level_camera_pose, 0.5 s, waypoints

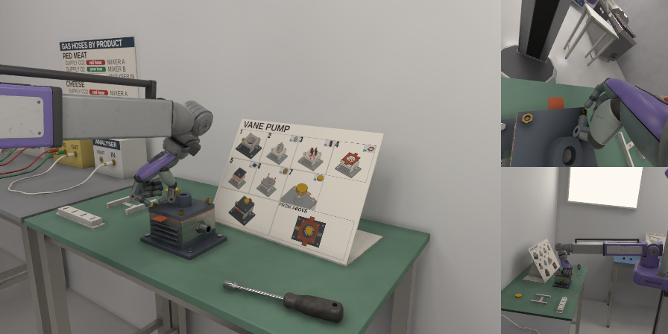R -229 323 890, 3 100 3, -97 3 -25, 3, tips 17 32 104, 18 64 105, 7 36 86, -8 31 78, -18 32 71. Base. Camera 1235, 0 25 97, 100 1 0
R443581473503600503403503475003t500500500i500500500m500500500r500500500l500500500 B500500500

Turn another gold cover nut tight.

R442581473503600504411505454000t500504500i500496499m500500501r500499499
